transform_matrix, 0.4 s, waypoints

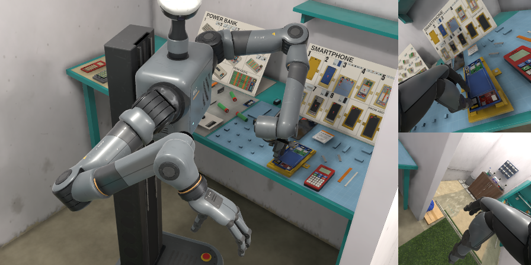R 352 -494 253, 0 0 -100, 100 0 0, 96, tips 17 -13 122, 29 106 123, 6 107 125, -18 107 121. L 399 141 42, 2 10 -99, -18 -98 -11, 8, tips 18 -27 125, 25 -60 125, 6 -44 75, -13 -41 66. Base. Camera 519 -1188 1026, -25 78 -57, 95 32 2
right matrix: 0.002 1.000 -0.004 0.352 1.000 -0.002 -0.004 -0.494 -0.004 -0.004 -1.000 0.253; gripper: 0.096; thumb: 0.017 -0.013 0.122; index: 0.029 0.106 0.123; middle: 0.006 0.107 0.125; ring: -0.018 0.107 0.121
left matrix: 0.983 -0.184 0.017 0.399 -0.185 -0.977 0.104 0.141 -0.002 -0.106 -0.994 0.042; gripper: 0.008; thumb: 0.018 -0.027 0.125; index: 0.025 -0.060 0.125; middle: 0.006 -0.044 0.075; ring: -0.013 -0.041 0.066
base: 0.000 0.000 0.000

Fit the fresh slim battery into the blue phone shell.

right matrix: 0.002 1.000 -0.004 0.351 1.000 -0.002 -0.003 -0.495 -0.003 -0.004 -1.000 0.253; index: 0.029 0.106 0.124
left matrix: 0.983 -0.183 0.018 0.398 -0.184 -0.977 0.107 0.141 -0.002 -0.108 -0.994 0.057; gripper: 0.003; thumb: 0.017 -0.032 0.124; index: 0.025 -0.059 0.125
